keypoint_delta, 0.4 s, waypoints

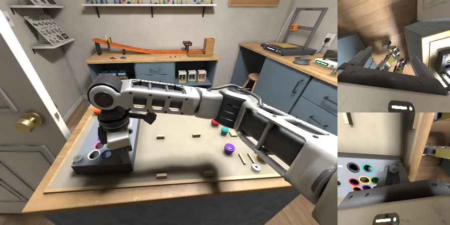R -128 348 264, 0 100 0, 35 0 -94, 24. L -409 224 -10, 0 100 0, 42 0 91, 110. Base. Camera 418, 0 59 81, 100 0 0

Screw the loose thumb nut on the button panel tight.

R500500500495500514505500486 L500500500 B500500500
